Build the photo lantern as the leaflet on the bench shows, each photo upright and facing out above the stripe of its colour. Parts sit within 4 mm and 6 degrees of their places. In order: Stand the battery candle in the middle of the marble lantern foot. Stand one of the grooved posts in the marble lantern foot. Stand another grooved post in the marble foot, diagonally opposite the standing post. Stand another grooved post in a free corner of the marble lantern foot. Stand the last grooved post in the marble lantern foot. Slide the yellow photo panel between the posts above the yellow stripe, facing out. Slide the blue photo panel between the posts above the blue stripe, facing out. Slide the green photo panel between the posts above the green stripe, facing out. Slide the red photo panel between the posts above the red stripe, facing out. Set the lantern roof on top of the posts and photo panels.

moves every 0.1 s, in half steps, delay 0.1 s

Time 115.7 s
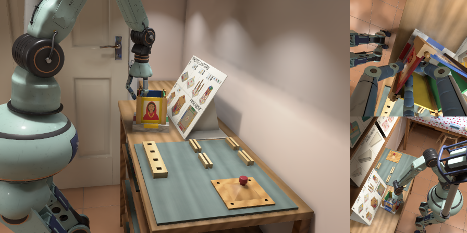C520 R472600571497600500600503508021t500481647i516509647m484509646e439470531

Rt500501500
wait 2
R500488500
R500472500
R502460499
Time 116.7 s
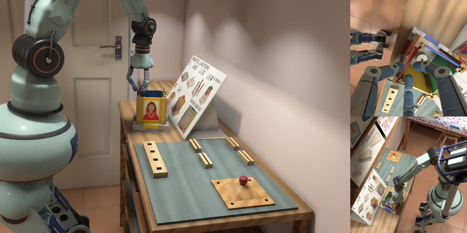C520 R475589568497600500600503508022t500481647i517510647m483510646e434465523

R553482426500506500500t500497500i502501500m498501500
R557494417499506498500
R560500415499508498500t500498500i502501500m497502500
R562506414499508498500i502501500m498501500
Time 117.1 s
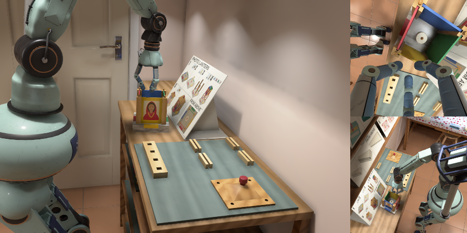C520 R486586552497600500600503503027t500478647i519511647m481511646e436464516

R562510414499506498500t500497500i503502500m497502500
R563514416497506499500t500498500
R563518416497506499500t500497500i503502500m498501500
R561522417498508497500
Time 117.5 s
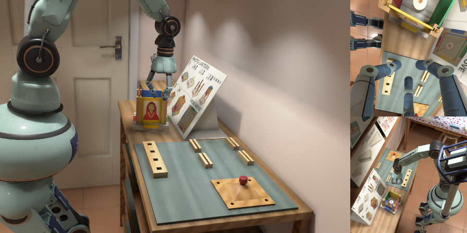C520 R499588533496600500600504498034t500475647i521512647m478513646e443466511

R558524416498508497500t500497500i502501500m498501500
R560526415499508498500
R560528415499508498500t500498500i502501500m498501500
R561528417499506498500
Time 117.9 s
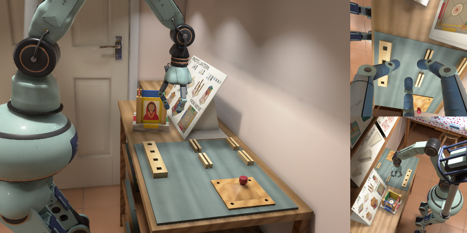C520 R512593515497600501600503491039t500472647i524514647m477513646e453471506

R559528418499506498500m499501500
R558526419496508498500
R558524416496508498500
R560522415499506498500
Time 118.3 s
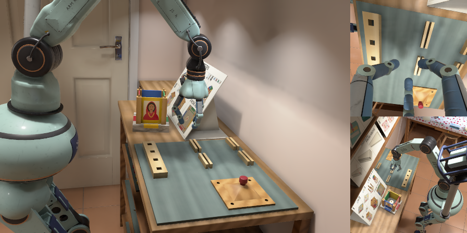C520 R525598496498600500599502486041t500471647i525514647m475514646e463479498

R561522417499508498500
R561522417499508498500
R560522415499508498500
R559520418499508498500
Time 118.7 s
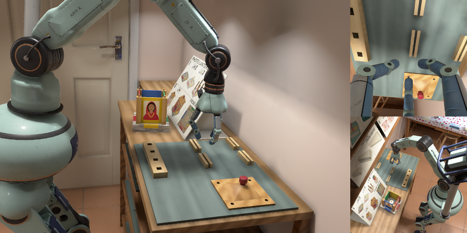C520 R538603478498600500598502481041t500471647i525514647m475514646e473490489

R561520417498506497500
R558522419498506497500
R555522423499506498500
R548518434501506497500
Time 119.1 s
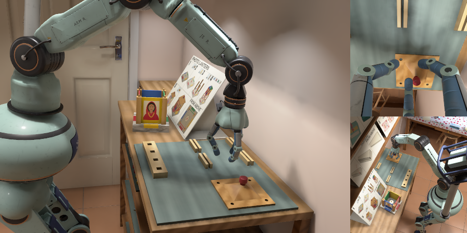C520 R551608459499600500597501476041t500471647i525514647m475514646e481504480

R538514448501506497500
R526510462499504498500
R517506478
R508502490
